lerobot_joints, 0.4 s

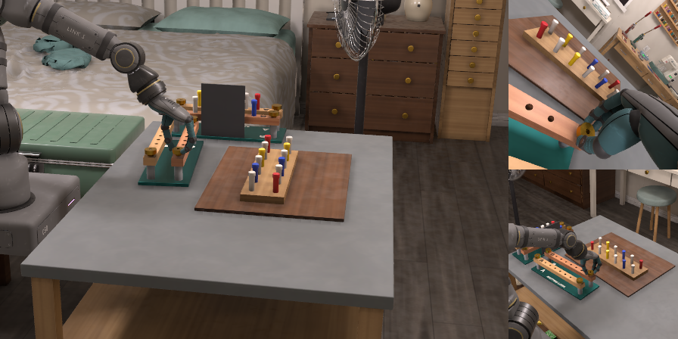R joints 51 -23 63 127 11 29 18, 431 95 84, 0 1 -100, 98 -18 0, 18, tips 14 25 104, 18 55 106, 3 55 105. Torso joints 365. Base. Camera 834 -1588 662, -13 93 -34, 99 15 2
{"j1.pos": 51.2, "j2.pos": -22.8, "j3.pos": 62.5, "j4.pos": 127.3, "j5.pos": 11.4, "j6.pos": 29.3, "j7.pos": 17.7, "grip.pos": 22, "thumb_x.pos": 13.8, "thumb_y.pos": 24.5, "thumb_z.pos": 104.0, "index_x.pos": 17.8, "index_y.pos": 54.8, "index_z.pos": 105.9, "middle_x.pos": 3.0, "middle_y.pos": 55.2, "middle_z.pos": 105.1, "t1.pos": 364.7, "forward.pos": 0.0, "left.pos": 0.0, "turn_left.pos": 0.0}

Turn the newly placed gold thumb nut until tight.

{"j1.pos": 84.5, "j2.pos": -52.3, "j3.pos": 86.4, "j4.pos": 105.4, "j5.pos": 18.2, "j6.pos": 67.9, "j7.pos": 70.1, "grip.pos": 3, "thumb_x.pos": 14.6, "thumb_y.pos": 38.4, "thumb_z.pos": 99.4, "index_x.pos": 17.1, "index_y.pos": 42.9, "index_z.pos": 101.8, "middle_x.pos": 3.4, "middle_y.pos": 49.3, "middle_z.pos": 102.9, "t1.pos": 364.0, "forward.pos": -0.1, "left.pos": 0.0, "turn_left.pos": 0.0}
